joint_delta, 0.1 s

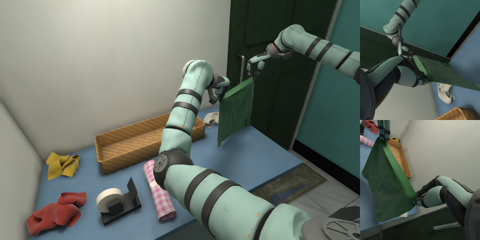R joints 86 48 -41 53 116 -82 -3, 703 -202 1033, 6 13 -99, 70 70 14, 0, tips 12 33 105, 18 41 105, 3 37 104. L joints 77 34 -32 80 100 -76 -20, 634 12 1032, 39 -20 -90, -9 96 -26, 0, tips 13 -35 105, 19 -40 105, 5 -38 105. Torso joints 197. Base. Camera 98 397 1370, 77 -30 -56, -42 -91 -8

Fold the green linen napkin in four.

R470530503565500509525500t502523490i498485492m501496498 L485507494541485507527500t502478490i497514494m499507496 B500500500
